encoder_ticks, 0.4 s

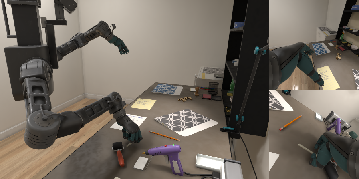R joints 6 67 -23 126 25 -95 95, 437 -407 7, 1 0 -100, 57 -82 1, 10, tips 17 29 106, 18 64 108, 6 43 75, -10 40 66. L joints 115 40 -85 110 -112 100 -53, 558 130 387, 42 -31 -85, -61 -80 0, 96, tips 15 12 123, 21 -106 124, 4 -106 125, -13 -107 122. Torso joints 368. Base. Camera 189 -1173 514, 31 91 -29, 95 -32 0
2118,2815,1790,3483,2338,970,3126,10,17,29,106,18,64,108,6,43,75,-10,40,66,3356,2506,1080,3303,770,3183,1450,96,15,12,123,21,-106,124,4,-106,125,-13,-107,122,368,0,0,2048

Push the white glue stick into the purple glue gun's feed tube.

2110,2799,1772,3466,2310,989,3129,10,17,29,106,18,65,108,6,43,75,-10,40,67,3356,2507,1080,3304,770,3183,1450,96,15,12,123,21,-106,124,4,-106,125,-13,-107,122,368,0,0,2048
